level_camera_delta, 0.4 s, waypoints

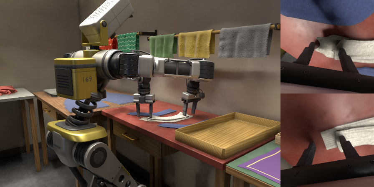R 272 345 1244, -11 98 14, -81 0 -58, 60. L 18 345 1203, 0 100 0, 94 0 -35, 60. Base. Camera 1130, 0 18 98, 100 2 0

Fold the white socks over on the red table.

R523500516500500500500 L478500508500500500500 B500500500
